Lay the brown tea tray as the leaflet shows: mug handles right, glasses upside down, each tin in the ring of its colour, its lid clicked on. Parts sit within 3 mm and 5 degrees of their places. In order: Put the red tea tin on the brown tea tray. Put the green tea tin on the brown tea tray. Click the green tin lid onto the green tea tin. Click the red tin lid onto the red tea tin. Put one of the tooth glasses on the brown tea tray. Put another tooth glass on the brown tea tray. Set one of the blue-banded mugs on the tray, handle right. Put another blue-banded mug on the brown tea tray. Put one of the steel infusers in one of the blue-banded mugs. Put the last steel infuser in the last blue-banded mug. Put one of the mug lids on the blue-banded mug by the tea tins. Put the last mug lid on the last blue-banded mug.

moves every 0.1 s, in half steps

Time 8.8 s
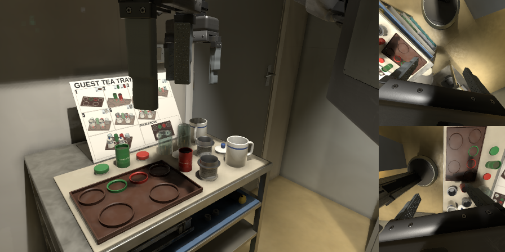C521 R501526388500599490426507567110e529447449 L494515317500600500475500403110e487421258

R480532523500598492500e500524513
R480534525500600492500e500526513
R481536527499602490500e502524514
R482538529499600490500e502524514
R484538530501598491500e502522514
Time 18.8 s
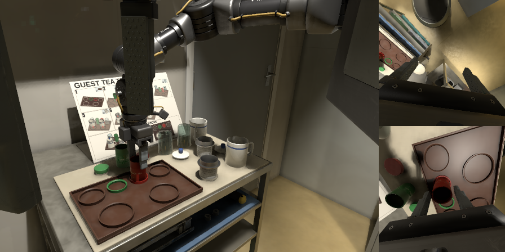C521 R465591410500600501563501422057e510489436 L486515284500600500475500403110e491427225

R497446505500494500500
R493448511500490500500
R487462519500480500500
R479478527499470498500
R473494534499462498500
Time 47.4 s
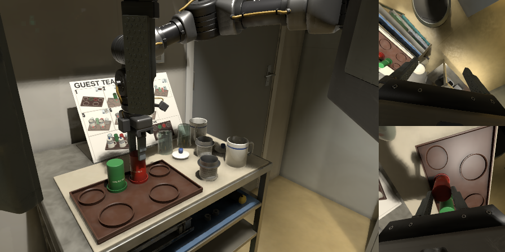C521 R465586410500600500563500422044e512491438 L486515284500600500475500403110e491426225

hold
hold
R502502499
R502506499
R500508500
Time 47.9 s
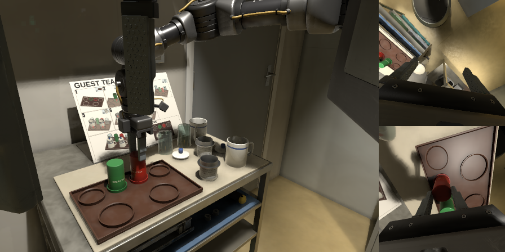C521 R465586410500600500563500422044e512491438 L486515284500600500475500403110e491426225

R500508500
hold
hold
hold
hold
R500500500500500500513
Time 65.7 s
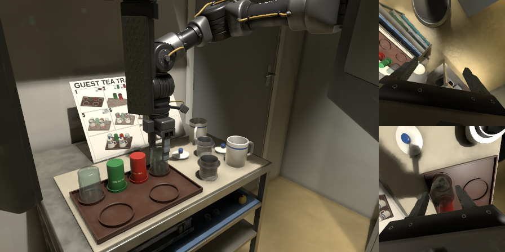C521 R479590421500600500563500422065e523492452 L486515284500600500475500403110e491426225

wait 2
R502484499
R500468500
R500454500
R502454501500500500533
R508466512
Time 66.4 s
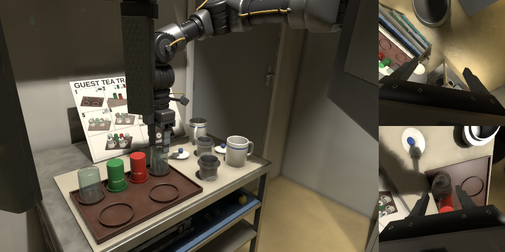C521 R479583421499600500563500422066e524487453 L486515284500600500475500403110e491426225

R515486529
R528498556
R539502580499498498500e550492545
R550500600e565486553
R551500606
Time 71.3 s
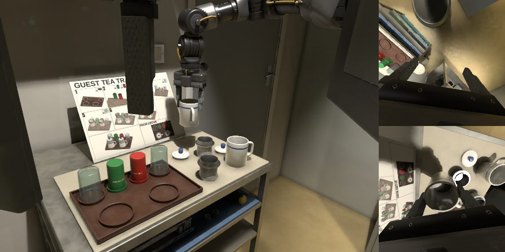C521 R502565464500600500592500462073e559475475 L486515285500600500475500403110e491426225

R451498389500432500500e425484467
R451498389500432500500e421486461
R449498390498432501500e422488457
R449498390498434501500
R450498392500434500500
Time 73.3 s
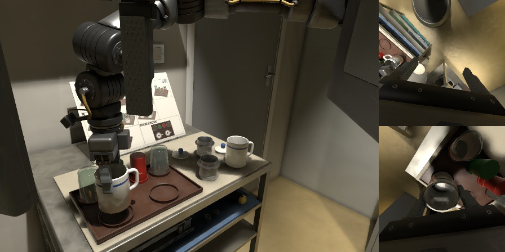C521 R458582370501600500494500600073e498480405 L486515284500600500475500403110e491426225

R501526504
hold
hold
hold
hold
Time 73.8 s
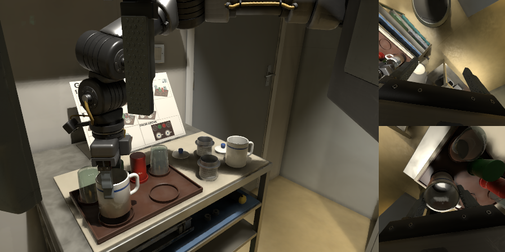C521 R458584370500600500494500600073e498482405 L486515284500600500475500403110e491426225

R501508502
R501516502
R502522499
R502520499
R502518499
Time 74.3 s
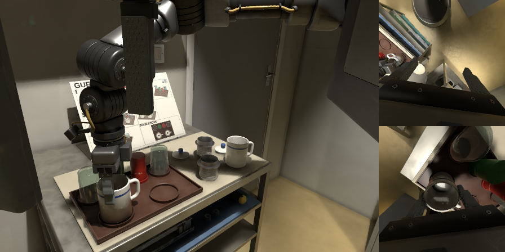C521 R458589370500600500494500600073e498485405 L486515284500600500475500403110e491426225

R500512500
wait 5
R502500499
hold
hold
R502502499500500500512
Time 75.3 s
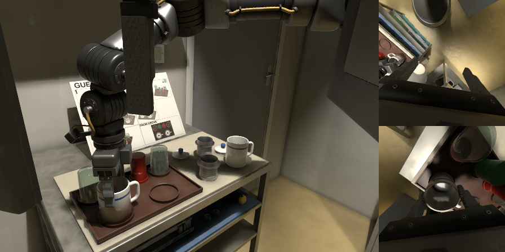C521 R458590370500600500494500600073e498487404 L486515284500600500475500403110e491426225

hold
hold
hold
hold
hold
R501484502
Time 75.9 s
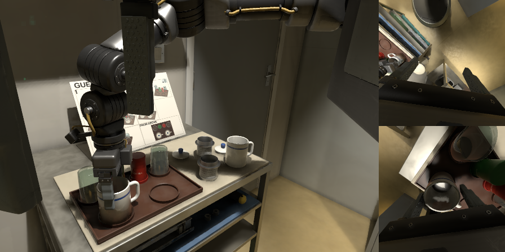C521 R458590370500600500494500600085e498487404 L486515284500600500475500403110e491426225

R502466501
R500446500
R502438501500502500513
R509452508499508498500
R522476516499520498500
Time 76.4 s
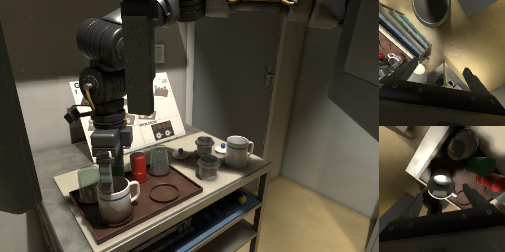C521 R460579371500600500498500600098e498479408 L486515284500600500475500403110e491426225

R540494534500538500500
R557500549500554500500e522498573
R571500560500566500500
R576500562500570500500
R578500562499572498500
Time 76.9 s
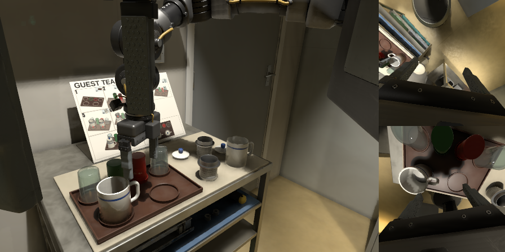C521 R475578384499600500546500589098e504479425 L486515285500600500475500403110e491426225

R578502562499572498500
R575502561499572498500
R576504562500572500500
R576504562500574500500e554504573
R578504564499574498500
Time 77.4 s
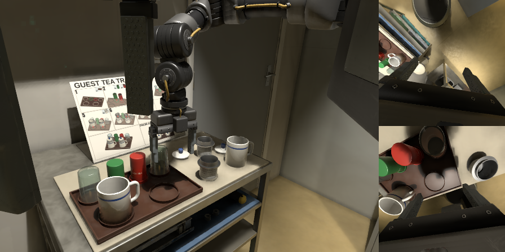C521 R494579399499600500589501545098e517482446 L486515285500600500475500403110e490426225

R578502564499574498500
R580504563501574498500
R578504562502574499500
R577504560500572500500
R578502562499572498500
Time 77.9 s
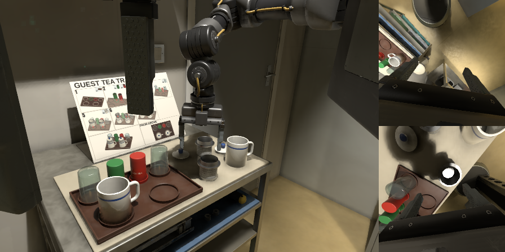C521 R513580414499600500599501483098e534484462 L486515284500600500475500403110e490426225

R578502564499572498500e587500557
R576504562500572500500e589496552
R576504562500572500500e599502549
R575502561500572500500e606506545
R578502562499572498500e613504541
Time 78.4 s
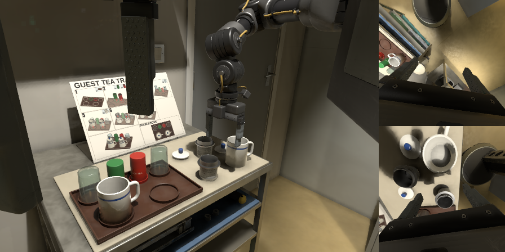C521 R532580430499600500570500429098e558485475 L486515284500600500475500403110e491426225

R575502561499570498500
R568504557500564500500
R550502541502548499500
R533500525502532499500
R514500512500516500500
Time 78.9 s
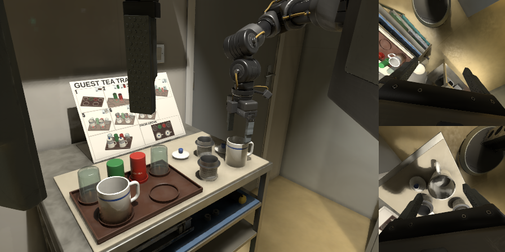C521 R545581440500600500534500406098e580485481 L486515285500600500475500403110e491426225

R504500505
hold
hold
hold
R501518498
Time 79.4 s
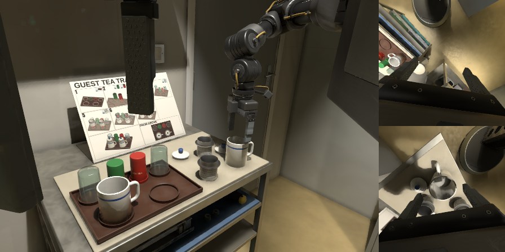C521 R545581441499600500533500406098e582485481 L486515285500600500475500403110e491426225

R499534496
R499546496
R499544498500500500484
R500534500
R502522499
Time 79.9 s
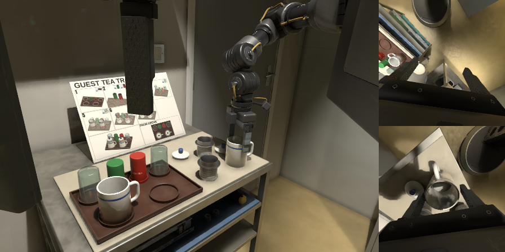C521 R545591440500600500533500406082e579490480 L486515285500600500475500403110e491426225

R500510500
hold
hold
R500500500500500500479
hold
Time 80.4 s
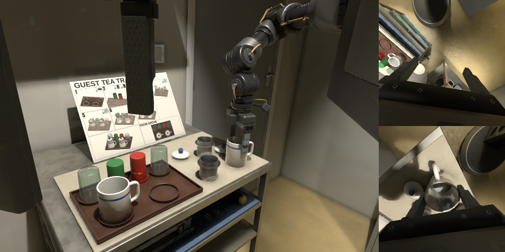C521 R545592440500600500534500406074e579490480 L486515284500600500475500403110e491426225

hold
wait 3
R500490500
R500478500
R497460497
R493444492500498500500
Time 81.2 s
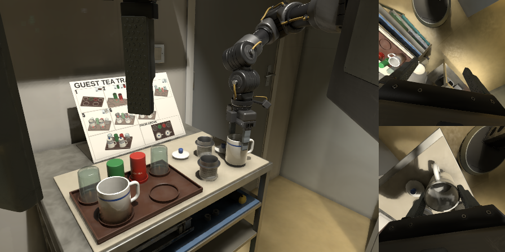C521 R545588440500600500534500406074e580489480 L486515285500600500475500403110e491426225

R476432478500496500500e470464497
R455432464500492500500
R434438447501488498500
R419444435501486498500
R411460429500486500500
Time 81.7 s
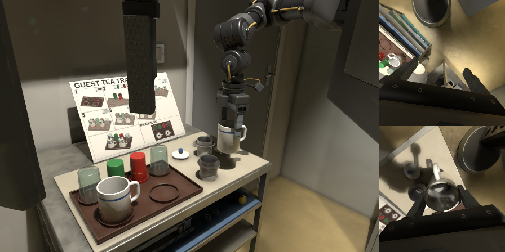C521 R535574432500600500539500408074e562480477 L486515285500600500475500403110e491426225

R413478428500486500500
R413490428500486500500
R416496430500486500500
R413506428499486502500e403498436
R414516430499484502500e409504430
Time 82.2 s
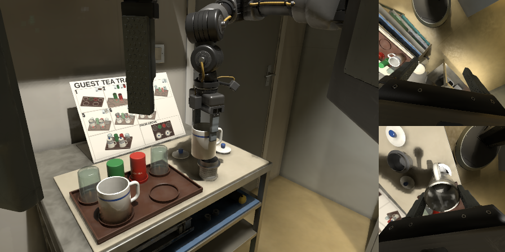C521 R511571413500600500551500414074e535477463 L486515285500600500475500403110e491426225

R414530430500484500500
R414542430500486500500
R418550431501486502500
R425548439499488502500
R444536453501490502500
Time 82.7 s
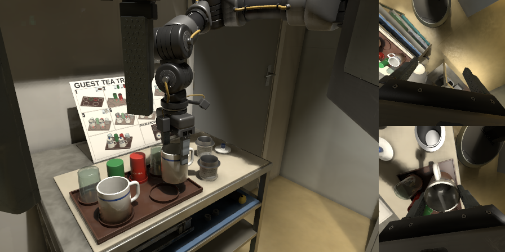C521 R491581396500600500561500421074e516484444 L486515284500600500475500403110e491426225

R461524470501494502500
R483510486
R495502497
hold
hold
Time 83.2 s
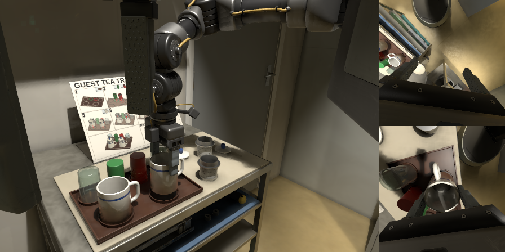C521 R486584392500600500563500423074e512487439 L486515285500600500475500403110e491426225

hold
R500508500
R500518500
R500524500
R500522500
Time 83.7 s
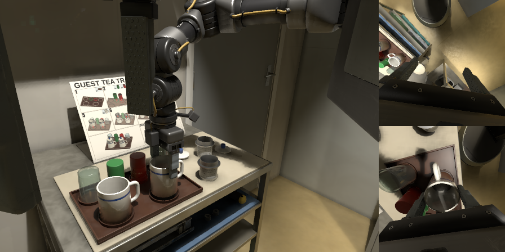C521 R486587392500600500563501423074e512489439 L486515284500600500475500403110e491426225

R502518499
R502512499
hold
hold
hold
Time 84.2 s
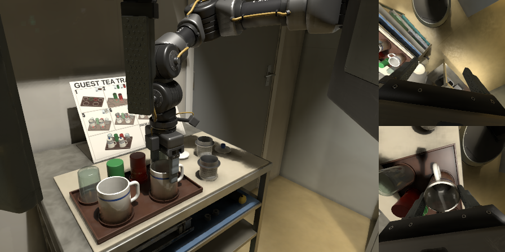C521 R486590392499600500563501422074e512491438 L486515284500600500475500403110e491426225

R500502500499500498511
hold
hold
hold
hold
hold
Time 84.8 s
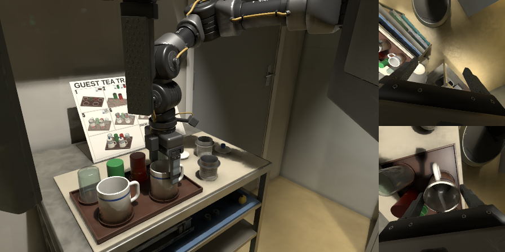C521 R486590392500600500563500422085e512492438 L486515284500600500475500403110e491426225

R500486500e498484499
R500472500
R500452500
R502442501500500500496
R513456509
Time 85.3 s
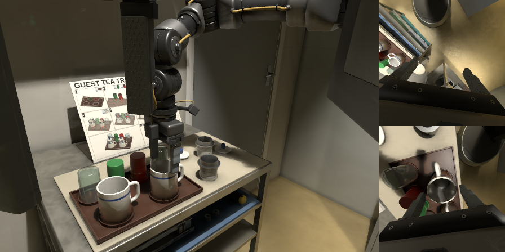C521 R486582392500600500563500422084e512485439 L486515284500600500475500403110e491426225

R527482519
R550504541
R572516557
R590520569e565508574
R598520572e574508576
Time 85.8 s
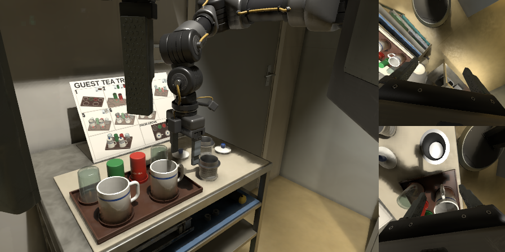C521 R502583404500600500563500423081e522485451 L486515285500600500475500403110e491426225

R595520571e579508574
R587520565500502500500
R565514549
R544510533
R519504515
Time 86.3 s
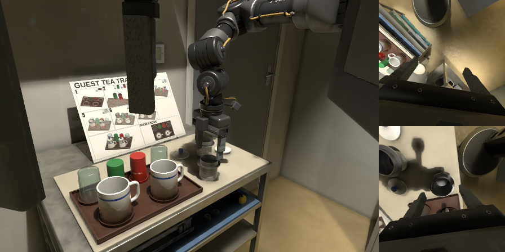C521 R518586417500600500563500422081e539488466 L486515285500600500475500403110e491426225

hold
hold
hold
hold
R500516500
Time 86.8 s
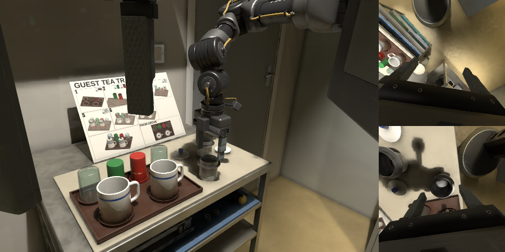C521 R519587417500600500563500422081e540488466 L486515284500600500475500403110e491426225

R500532500500500500484
R500538500
R499528498
R500514500
R502504499
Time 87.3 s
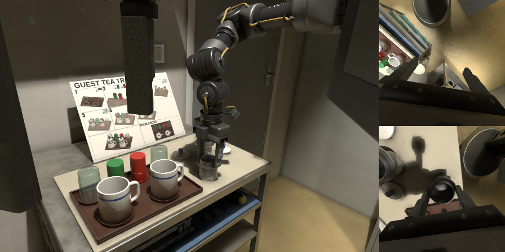C521 R518593417500600500563500422065e539493465 L486515285500600500475500403110e491426225

R502500499
R502500499500500500479
R500500500
hold
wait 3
R500484500
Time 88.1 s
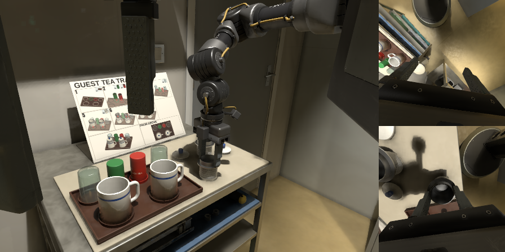C521 R519593417500600500563500422055e539493465 L486515284500600500475500403110e491426225

R499466498
R497434497
R491410492e494434500
R473396481e479422486
R456400465e462422472
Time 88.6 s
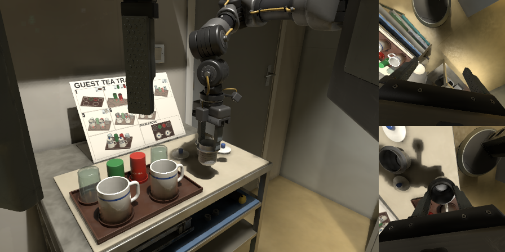C521 R517577416499600500563500422055e538481465 L486515285500600500475500403110e491426225

R434422447e442442453
R417450435e426458435
R412478431
R412492431
R414500432
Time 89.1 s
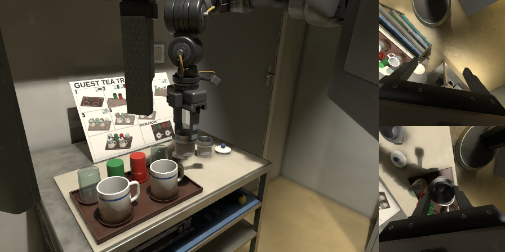C521 R498565401501600500563500422055e522472450 L486515284500600500475500403110e491426225

R412500433
R414498432
R412498431
R412500431e450498413
R414500432
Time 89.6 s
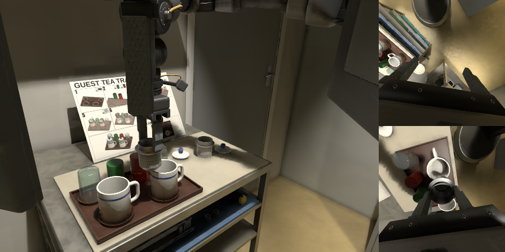C521 R476565384501600500563499422055e507473430 L486515285500600500475500403110e491426225

R417498435
R423498440
R442500455
R464500471
R483500486
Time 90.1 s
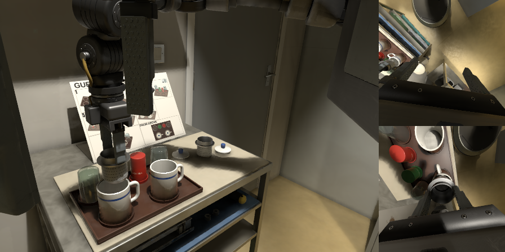C521 R459565371500600500563500422055e500474411 L486515284500600500475500403110e491426225

hold
hold
hold
hold
R498510501
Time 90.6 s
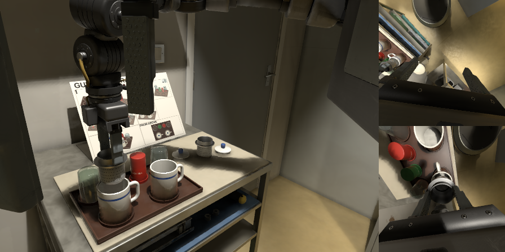C521 R459565370500600500563500422055e499474410 L486515285500600500475500403110e491426225

R498524501
R500540500
R501552502
R501558502
R500554500
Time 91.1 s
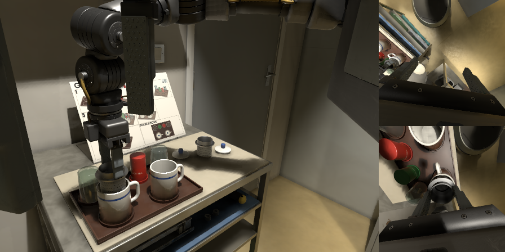C521 R458576371500600500563500422055e499482409 L486515284500600500475500403110e491426225

R501542498e497520490
R502530499e498514494
R500514500
hold
hold
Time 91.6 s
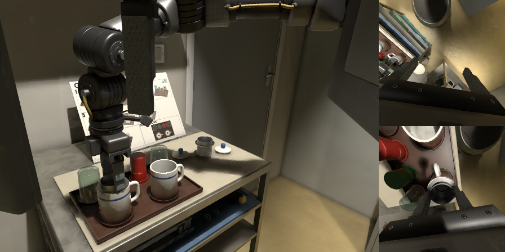C521 R458582370500600500563500422055e498485408 L486515284500600500475500403110e491426225

hold
R501502502500500500513
hold
hold
hold
hold
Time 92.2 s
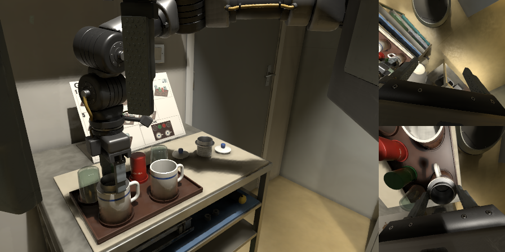C521 R458582371500600500563500422068e498485408 L486515284500600500475500403110e491426225

R500498500
hold
hold
hold
R500486500
R500472500500500500513
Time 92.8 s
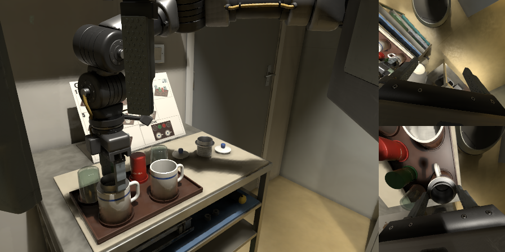C521 R458581371500600500563500422068e498485408 L486515284500600500475500403110e491426225

R503466503
R507474508
R521486527
R534496548
R550500575
